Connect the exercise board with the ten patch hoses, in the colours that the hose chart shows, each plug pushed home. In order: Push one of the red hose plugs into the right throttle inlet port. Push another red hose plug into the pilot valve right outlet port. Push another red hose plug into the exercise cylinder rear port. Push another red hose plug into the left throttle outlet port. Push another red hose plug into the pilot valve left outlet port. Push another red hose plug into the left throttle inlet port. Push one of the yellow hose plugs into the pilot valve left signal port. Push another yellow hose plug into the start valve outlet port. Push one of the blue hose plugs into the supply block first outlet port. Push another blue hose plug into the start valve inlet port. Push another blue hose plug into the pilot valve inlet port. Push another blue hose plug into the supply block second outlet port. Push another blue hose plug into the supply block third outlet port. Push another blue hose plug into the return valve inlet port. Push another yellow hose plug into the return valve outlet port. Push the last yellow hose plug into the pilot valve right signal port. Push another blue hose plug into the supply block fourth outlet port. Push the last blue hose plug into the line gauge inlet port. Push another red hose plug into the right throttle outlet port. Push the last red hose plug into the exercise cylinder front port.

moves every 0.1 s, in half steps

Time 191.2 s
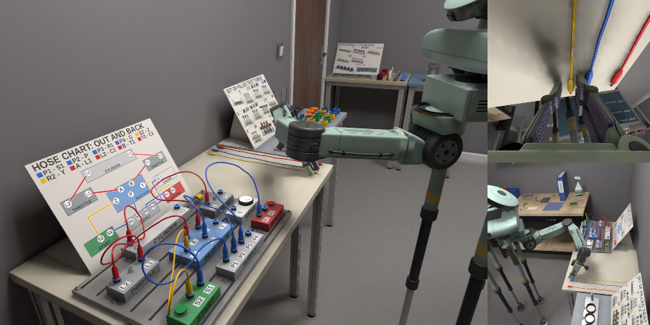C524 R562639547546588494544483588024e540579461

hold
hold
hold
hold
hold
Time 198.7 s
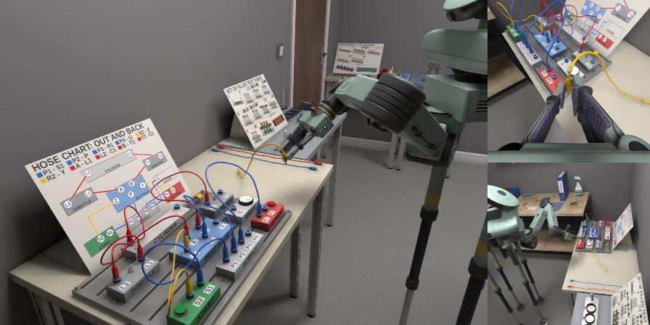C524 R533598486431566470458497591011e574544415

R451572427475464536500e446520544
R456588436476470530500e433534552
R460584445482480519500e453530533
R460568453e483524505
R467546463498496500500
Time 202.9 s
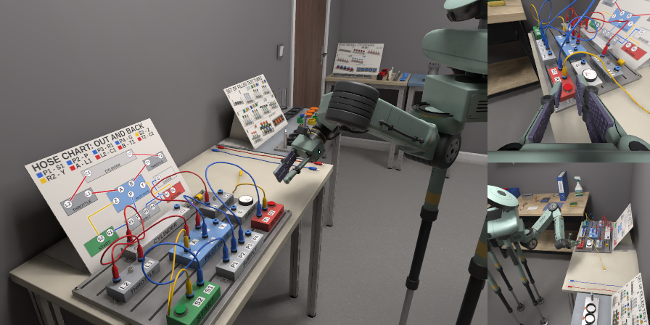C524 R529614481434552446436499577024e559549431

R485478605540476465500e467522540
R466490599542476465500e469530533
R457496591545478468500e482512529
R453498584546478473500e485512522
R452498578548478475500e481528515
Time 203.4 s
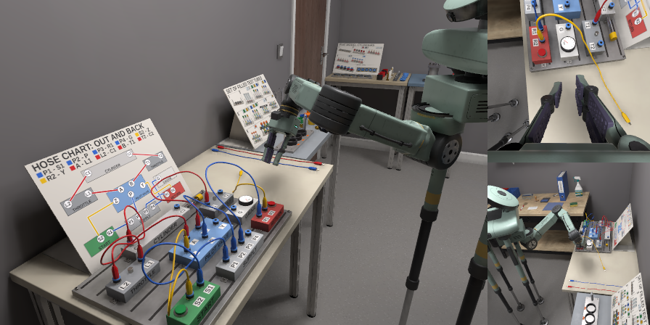C524 R522610505464585461420494560024e552553440

R453504574549478477500e478544508
R451506574551476480500
R451508574553476482500
R453512572552478484500
R451520572553478488500
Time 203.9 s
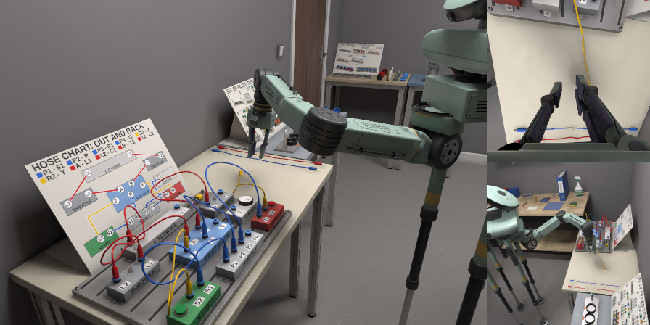C524 R509612526488599501407488536024e546566442

R451528574553476490500
R451538574553476492500
R452552576552478494500
R458564567545480499500
R467570551535486501500
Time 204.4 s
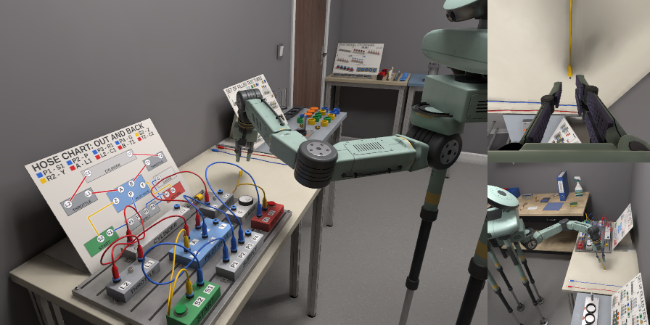C524 R499622543490593537402484514024e544587442

R480562531522492502500
R489550514
R497532504
hold
hold
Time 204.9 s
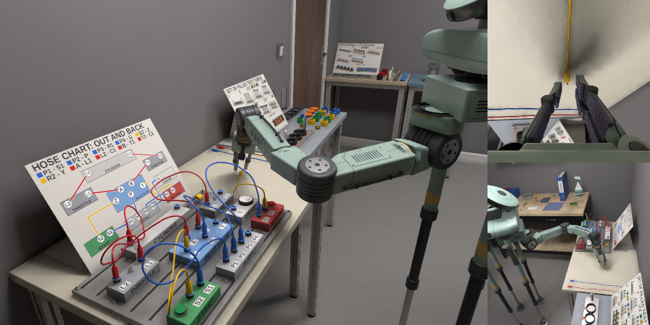C524 R496633547488589545402482509024e544597441

hold
R498514498500498500500
R498524498
R500528498
R500522500
R500516500
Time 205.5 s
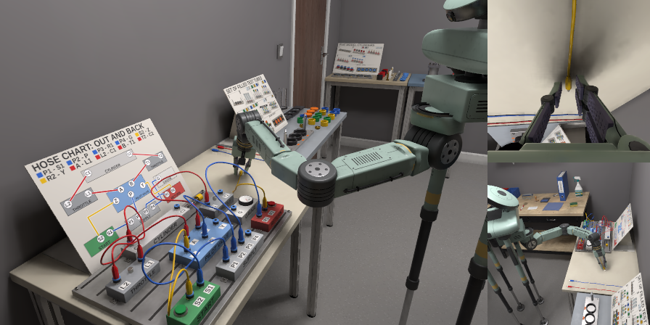C524 R496638547488589545402482508024e545600440

R498512500
hold
hold
R500502500500500500476
hold
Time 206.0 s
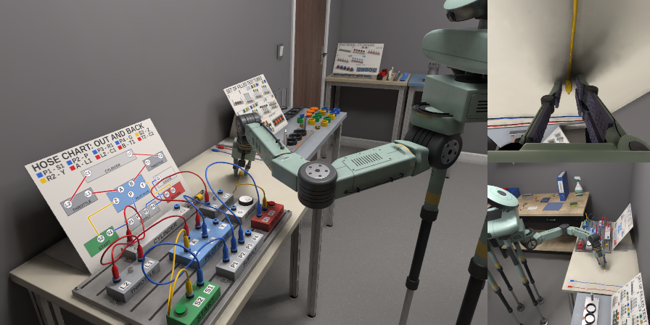C524 R496639547488588545402482508023e545601440

hold
R500502500
hold
hold
hold
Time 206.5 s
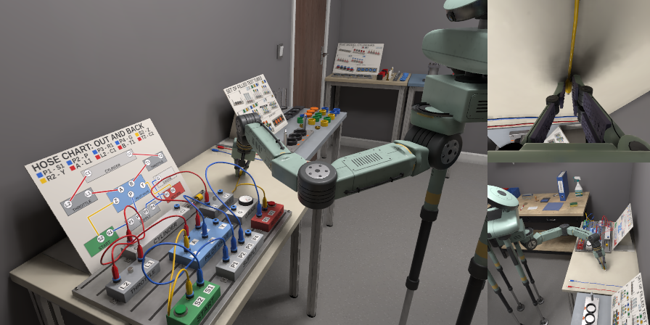C524 R496639547487588545402482508011e545601440

hold
R502500500e498490502
R502482500
R500456498498500500500
R498418487492508500500
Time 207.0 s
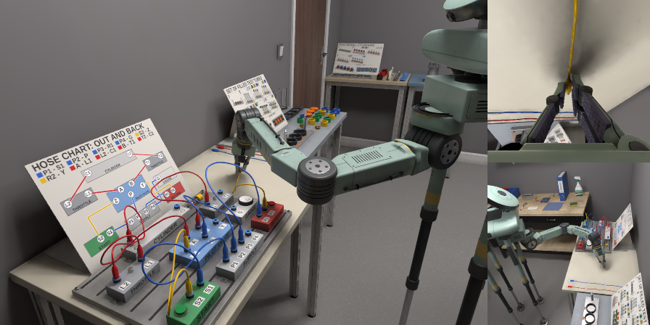C524 R496633546488589544402482509011e544598440

R498396479484518501500e487424522
R496378471475526501500e490402531
R497372465469532504500e491394545
R498374461464538507500e498392551
R498374457461542511500e506394550
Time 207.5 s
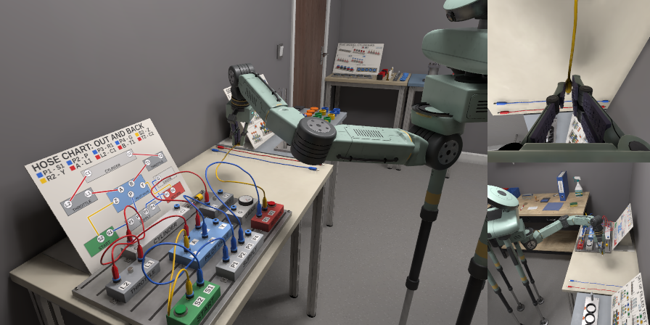C524 R495602537494597523409485539011e543575449

R500382449460542515500e515402538
R500392439462544519500e520414520
R499408424463544521500e525428495
R497424414465542524500e531442469
R495440401466542528500e536454444
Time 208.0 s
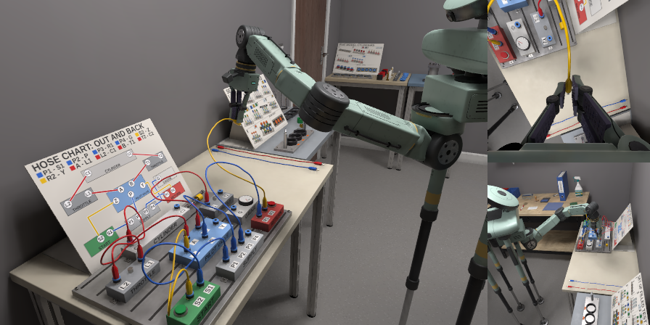C524 R495579521481598498431488571011e548554450

R496456395468542528500e543468419
R496474385471544531500e547484399
R494486385475542532500e556502385
R493500380479542535500e566522372
R494510378480542537500e578542365
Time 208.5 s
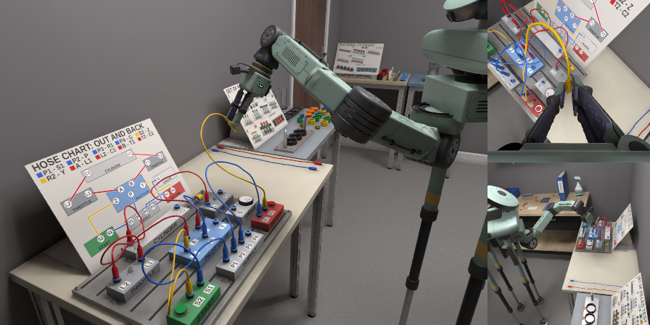C524 R493573489447584489469493595011e562552423

R494524376485542536500e589568363
R492538374488542538500e603596363
R491554382493540537500e610622379
R491570392495538536500e621646394
R493590411499536535500
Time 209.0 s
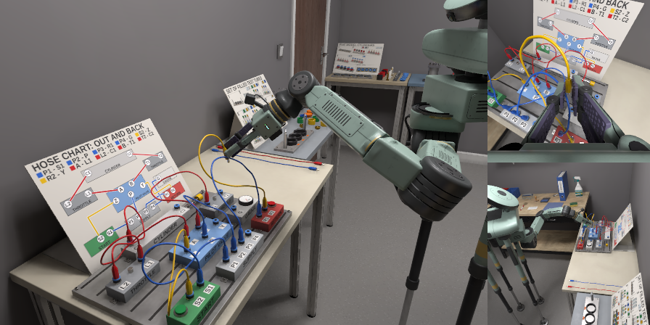C524 R492584461423564504504497600011e588578391

R494604429502534533500
R493616444502532531500e615662478
R491616455503528527500
R484602468503518517500
R476586479
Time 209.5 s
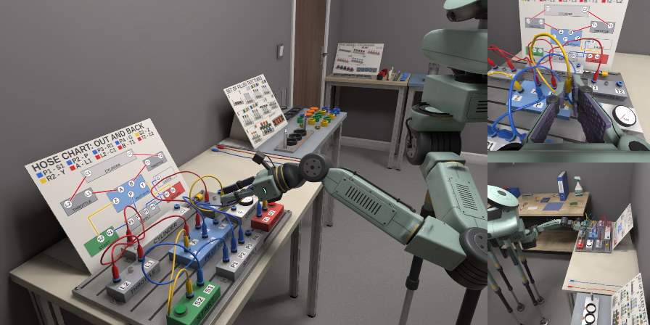C524 R488614447414542527530500596011e614616386

R471558492500502500500
R471530502
R481510504
hold
R500500500
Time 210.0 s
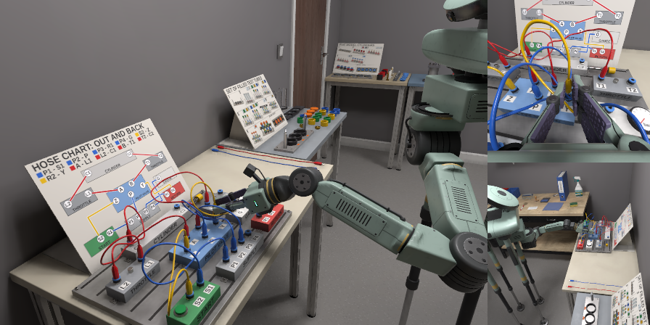C524 R484620447414543527530500595011e612620388

hold
hold
hold
hold
R498484500
R498466500
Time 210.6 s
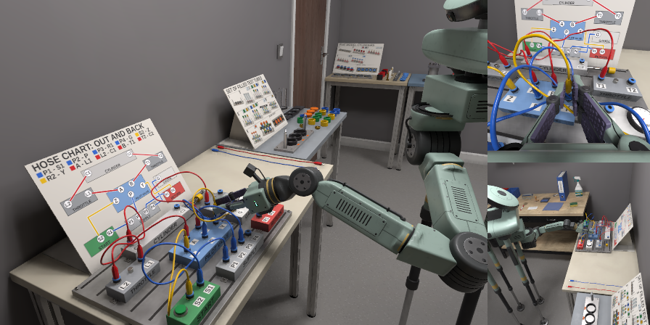C524 R483619447414543527530500595011e612619388

R498438502
R498418502
R496406501
R496402501
R498414502
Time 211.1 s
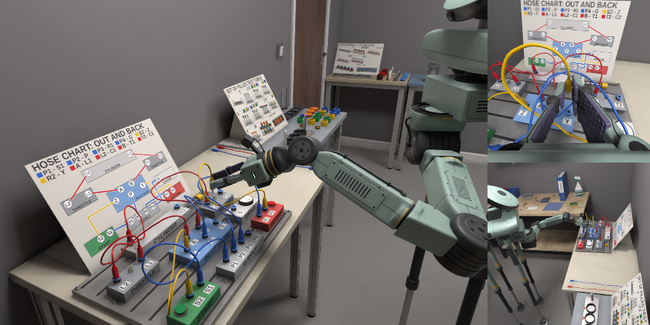C524 R483598447414543527530500595011e606605385

R498428500500500502500
R498450500
R498466500
R500484500
hold
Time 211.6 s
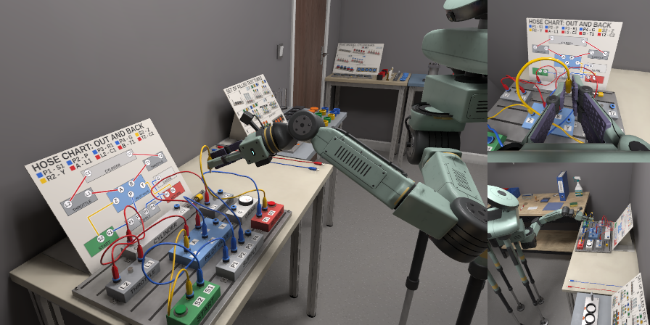C524 R482586447414543527530500595011e604597385

hold
hold
hold
hold
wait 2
R512514502
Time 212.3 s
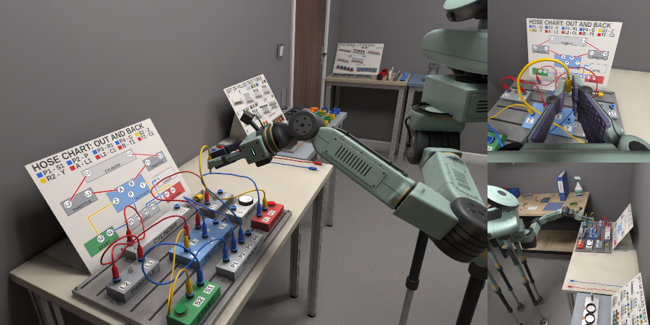C524 R482586447414542527530500595011e604598385

R525532505
R535558507
R533576507
R525592505
R513596505
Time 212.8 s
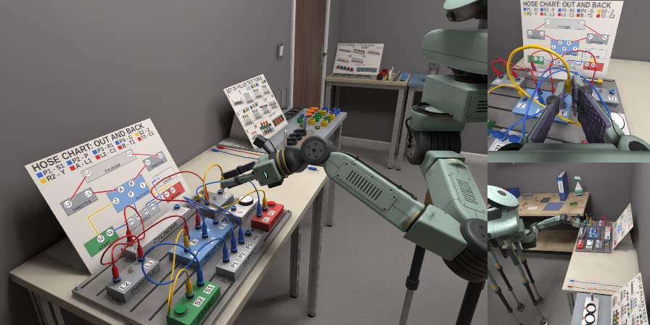C524 R490601449413542527530500595011e612610385

R505594503500500498500
R500578500
R494558499
R489540496
R481522494
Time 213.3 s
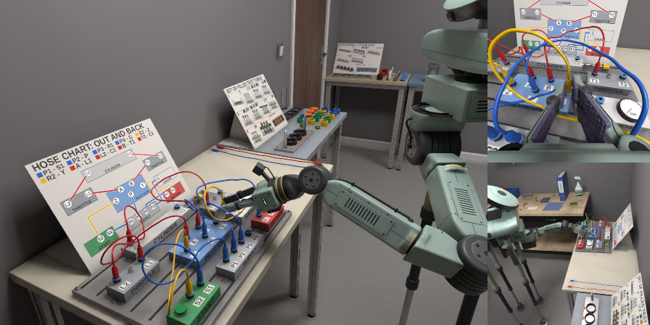C524 R489620449414543527530500595011e616621388

R475508493
R473498493
R477494493
hold
R496498499
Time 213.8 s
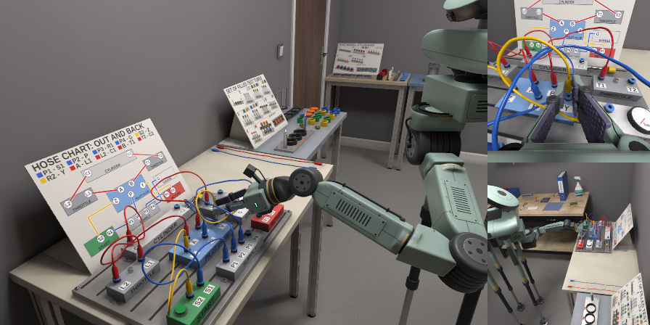C524 R484620447414543527530500595011e612620388

hold
hold
R502504500
R502510500
R500512502498500498500
R496514501
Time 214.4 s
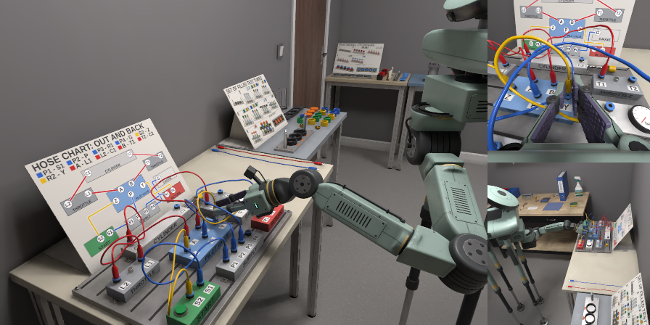C524 R484622447414543527530500595011e612621388

R496518501
R498522500501500496500
R496526499499500494500
R496526501500500492500
R496526501499500496500e496496499
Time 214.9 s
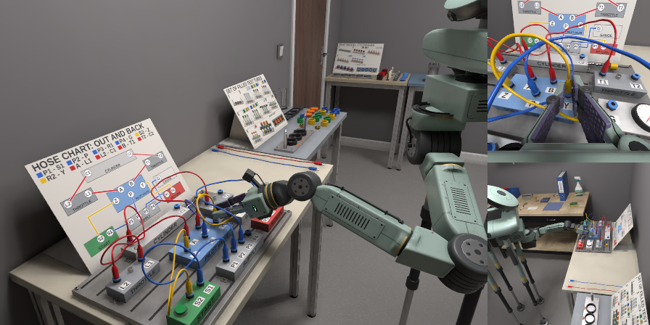C524 R483624447414544527530500595011e612621388

R498528502501500496500e501492496
R496526501498500489500e492470490
R494522501497500483500e480452488
R498508502497500493500e491470492
R500502500501498506500
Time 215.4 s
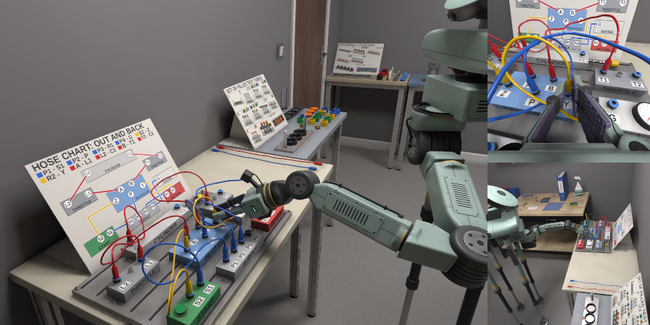C524 R483625447416547527530500595011e611615386

R502500498
R500500500502500502500
hold
hold
R500500500500500500513
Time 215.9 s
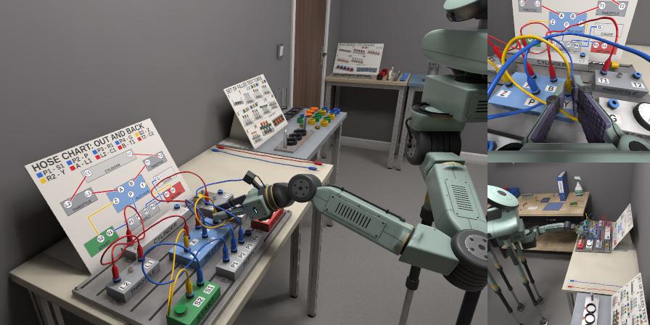C524 R483625447414544527529500596011e613617387

hold
hold
hold
hold
hold
R509492498
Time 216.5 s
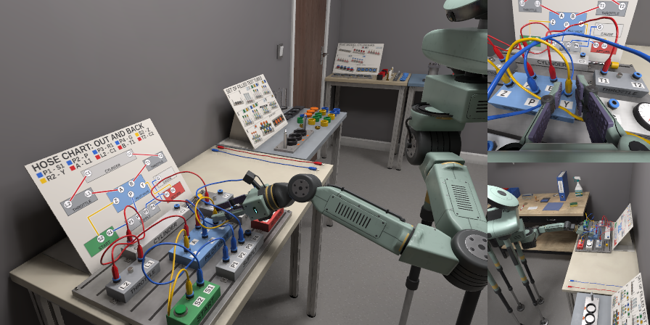C524 R483625447414544527529500596024e613617387

R522478492
R537454487
R550426484498502498500
R559402481498502491500
R560390483495504483500
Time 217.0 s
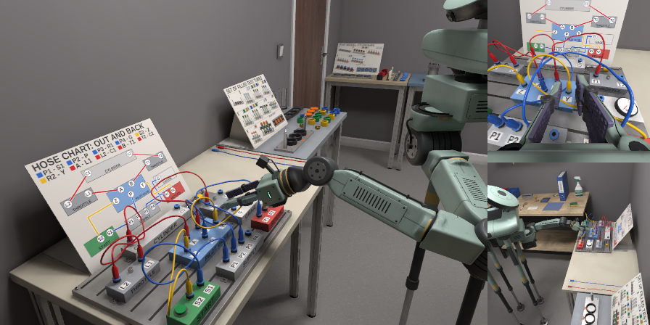C524 R492613444415545527530500595024e620606383

R562394504495506475500
R571408533494508470500
R578432567492508468500
R579458593491510464500e467392512
R574486609491510462500e447398522
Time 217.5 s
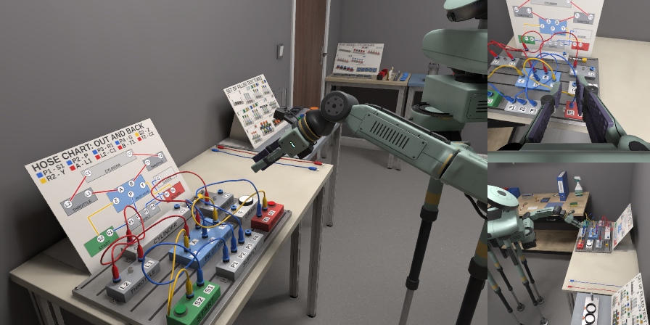C524 R510590452429565527534498594024e620577382

R571502616490510457500e428400533
R566514619488510457500e412408544
R562518620486510456500e389428553
R559520622487510455500e369454564
R558520620489510455500e355482575
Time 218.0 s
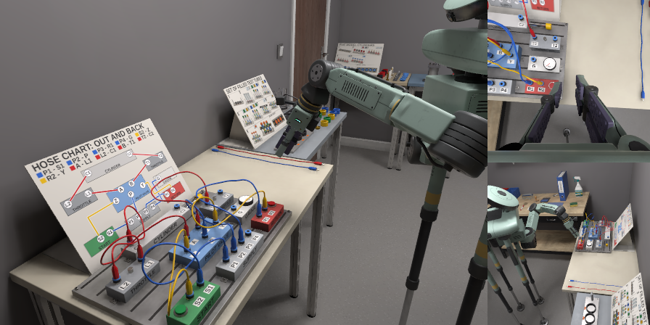C524 R529593484463590523541493591024e596556393

R559524622487510455500e345502591
R560524620484510456500e354504608
R560528620484510456500e377492618
R556528617486510458500e388510622
R558534620488510459500e397524630
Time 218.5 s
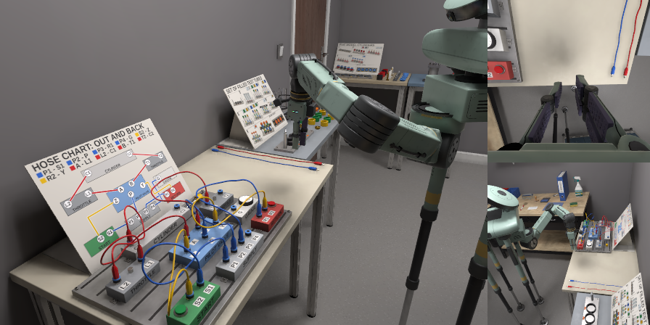C524 R544599515503599512545488589024e561556421

R555540615487508463500e417524630
R555546613487508465500e433522631
R554554609488508467500e444534628
R548568599490508469500e454548617
R540582587489506471500e465558605
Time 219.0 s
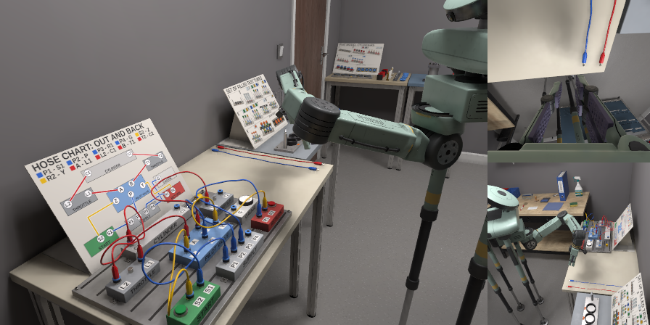C524 R558612544534594498547485587024e543564455

R533586570493504476500e476556589
R525580550495502485500e486550560
R514570531500502492500e491544537
R505554515
R500534502502500500500
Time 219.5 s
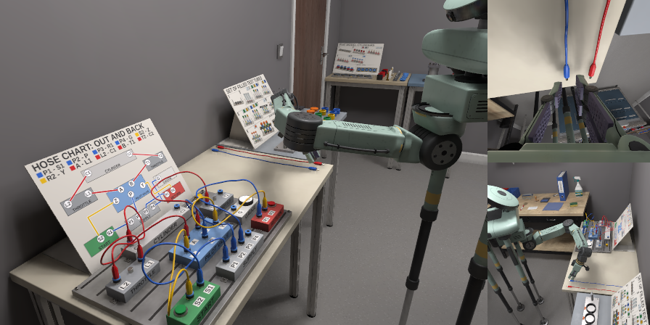C524 R564631556547588492547483586024e539577470

hold
R500502500
hold
hold
R500512502500498500500
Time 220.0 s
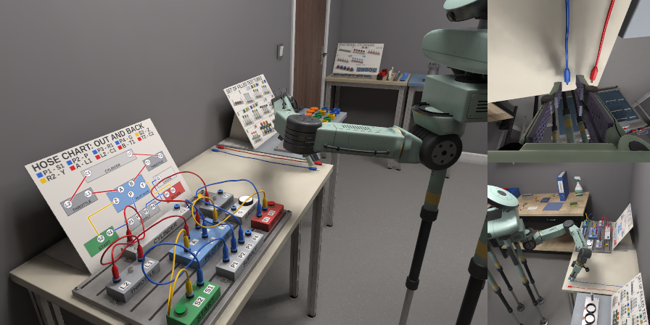C524 R564633556546588493547483586024e539578470

R500524502
R500528502500498500500
R500522500e500504502
R500516500
R500510500
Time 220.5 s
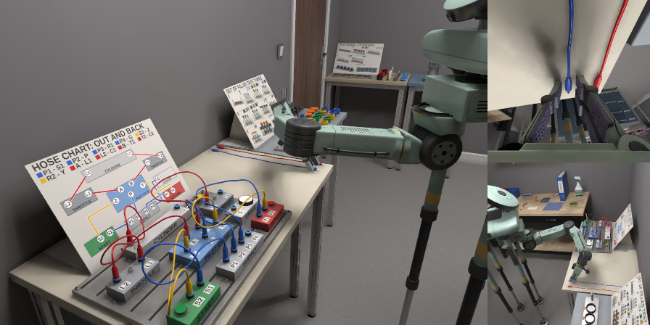C524 R564639556546588493546483587024e539580470

R500506500
hold
hold
R500504500500500500476
hold
hold
